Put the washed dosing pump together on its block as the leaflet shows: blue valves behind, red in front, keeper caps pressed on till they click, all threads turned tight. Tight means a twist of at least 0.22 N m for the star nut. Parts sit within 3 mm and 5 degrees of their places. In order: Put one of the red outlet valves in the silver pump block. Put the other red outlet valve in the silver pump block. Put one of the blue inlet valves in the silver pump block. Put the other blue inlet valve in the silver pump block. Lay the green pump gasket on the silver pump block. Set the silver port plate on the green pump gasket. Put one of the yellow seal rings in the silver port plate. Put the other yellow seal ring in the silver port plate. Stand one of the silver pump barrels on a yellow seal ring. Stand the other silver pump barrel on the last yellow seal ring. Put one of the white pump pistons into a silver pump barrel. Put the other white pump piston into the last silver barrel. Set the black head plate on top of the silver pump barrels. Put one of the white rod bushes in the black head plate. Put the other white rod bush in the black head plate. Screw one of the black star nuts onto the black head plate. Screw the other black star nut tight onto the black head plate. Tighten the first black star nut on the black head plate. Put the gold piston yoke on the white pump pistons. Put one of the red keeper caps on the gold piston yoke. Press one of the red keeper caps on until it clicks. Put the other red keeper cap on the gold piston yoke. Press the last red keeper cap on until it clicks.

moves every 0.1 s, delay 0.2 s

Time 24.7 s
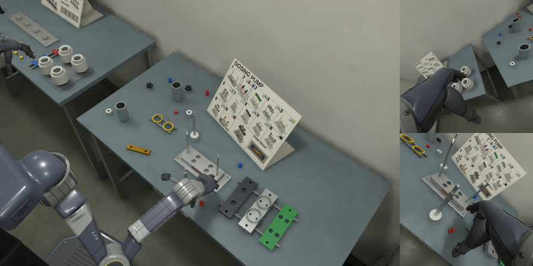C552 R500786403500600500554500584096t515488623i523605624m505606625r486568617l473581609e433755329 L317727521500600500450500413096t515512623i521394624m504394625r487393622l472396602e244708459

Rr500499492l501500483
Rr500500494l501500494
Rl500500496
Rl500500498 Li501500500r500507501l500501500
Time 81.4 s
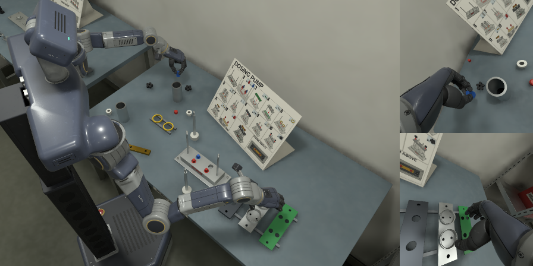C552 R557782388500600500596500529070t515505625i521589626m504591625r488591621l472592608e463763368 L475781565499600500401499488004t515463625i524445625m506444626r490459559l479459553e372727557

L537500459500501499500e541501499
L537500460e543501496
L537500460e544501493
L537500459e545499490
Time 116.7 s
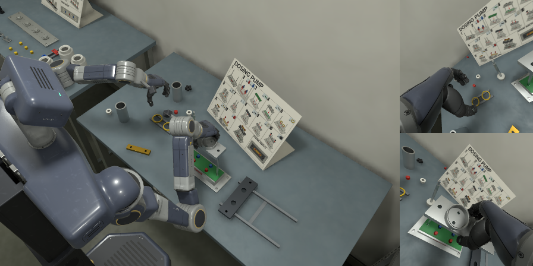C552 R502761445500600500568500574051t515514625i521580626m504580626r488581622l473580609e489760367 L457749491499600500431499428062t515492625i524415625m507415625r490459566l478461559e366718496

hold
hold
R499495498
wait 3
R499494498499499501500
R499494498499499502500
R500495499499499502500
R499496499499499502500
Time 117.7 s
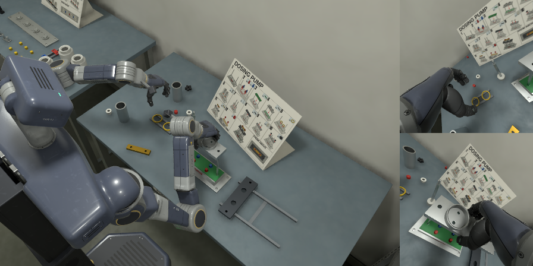C552 R502760445499600499567502574051t515514625i521580626m504580626r488581622l473580609e489760366 L457749491499600500431499428062t515492625i524415625m507415625r490459566l478461559e366718496

R499498498
R499500498500500501500
R499501498
R499500499
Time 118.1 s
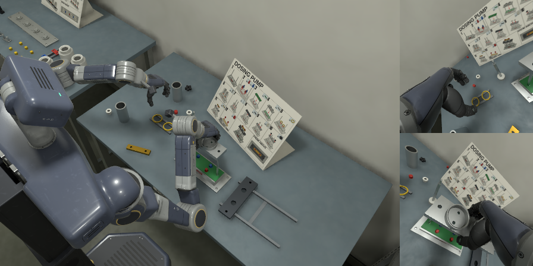C552 R502761445496600498566504575051t515514625i521580626m504580626r488581622l473580609e490760367 L457749491499600500431499428062t515492625i524415625m507415625r490459566l478461559e366718496

R499498499m501486496r500495500l499497500
hold
hold
hold
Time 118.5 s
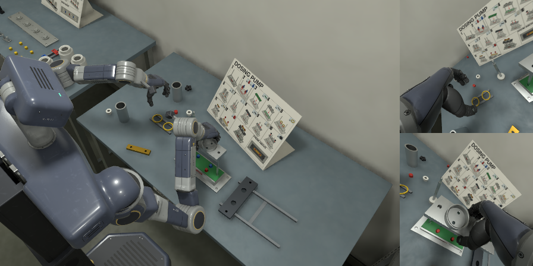C552 R502763445496600498566504575051t515514625i521580626m504580626r488581622l472580609e488761366 L457749491499600500431499428062t515492625i524415625m507415625r490459566l478461559e366718496

R498496499500500498500l501496500
R498498499501500496500
R497499498501500496500
R497500498500500497500
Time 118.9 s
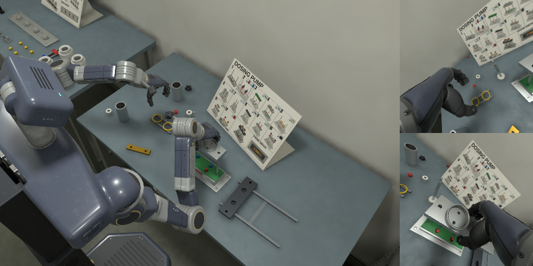C552 R502764445497600498566503575051t515514625i521580626m504580626r488581622l472579609e488761366 L457749491499600500431499428062t515492625i524415625m507415625r490459566l478461559e366718496

R497500498500500498500
R498501498
R498501498
R499501498500500501500
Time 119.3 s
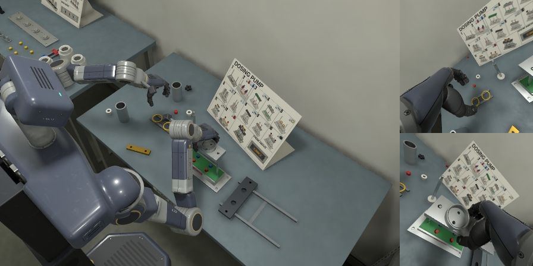C552 R501766445501600499567500575051t515514625i521580626m504580626r488581622l473579609e486762364 L457749491499600500431499428062t515492625i524415625m507415625r490459566l478461559e366718496

R499500498500500502500
R500499498500500503500
R501497498500500504500
R500496498
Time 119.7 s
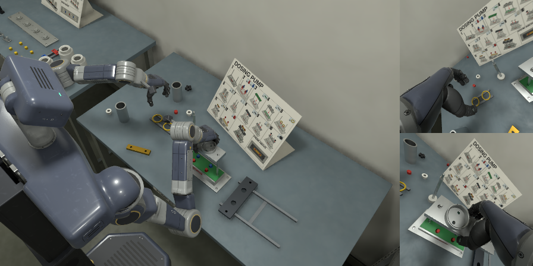C552 R501768445499600498566502575051t515514625i521580626m504580626r488581622l473579609e485763363 L457749491499600500431499428062t515492625i524415625m507415625r490459566l478461559e366718496

R499495499500500501500
R499495499
hold
hold
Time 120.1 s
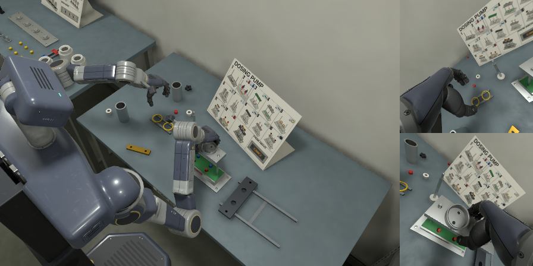C552 R502768445496600498566504575051t515514625i521580626m504580626r488581622l473579609e485763363 L457749491499600500431499428062t515492625i524415625m507415625r490459566l478461559e366718496

R499501498
R499508498
R499518499
R499526499e486510487
R499532498e483511486
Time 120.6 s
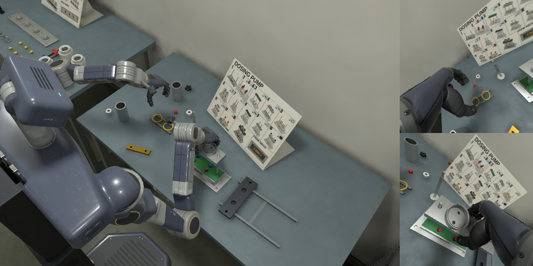C552 R502771445496600498566504575051t515514625i521580626m504580626r488581622l473579609e484764362 L457749491499600500431499428062t515492625i524415625m507415625r490459566l478461559e366718496

R499531498e483510487
R499527499e485508490
R499522499e488505493
R499515499e492504495
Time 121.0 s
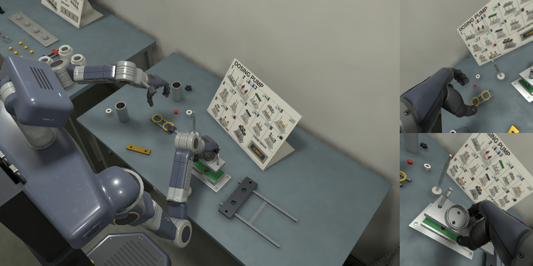C552 R502786445496600498566504575051t515514625i521580626m504580626r488581622l473579609e476769357 L457749491499600500431499428062t515492625i524415625m507415625r490459566l478461559e366719496

R499510498e495502496
R499508498e497501497
R499506499e498501498
R499501499e500501500
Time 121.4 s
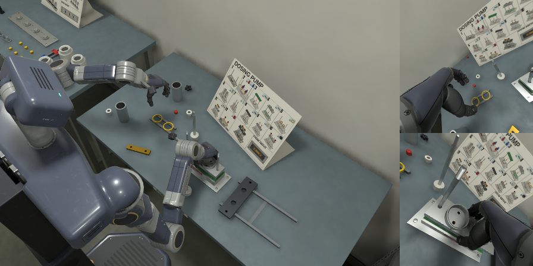C552 R502796445496600498566504575051t515514625i521580626m504580626r488581622l473579609e470771354 L457749491499600500431499428062t515492625i524415625m507415625r490459566l478461559e366718496

R499497498e502500500
Re503499500
hold
R499500499t499534491i500483497m500489497r500496499
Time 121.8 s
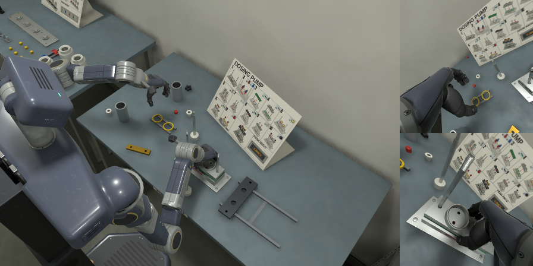C552 R502798445496600498566504575051t515514625i521579626m504580625r488581622l473579609e469772353 L457749491499600500431499428062t515492625i524415625m507415625r490459566l478461559e366719496

Rt499514498i500493499m500496499r500498500l500499500
Rt500499500i500501500m500501500r500501500l500501500
Rt500499500i500502500m500502500r500503500l500503500
Rt500497500i500502500m500503500r500503500l500503500
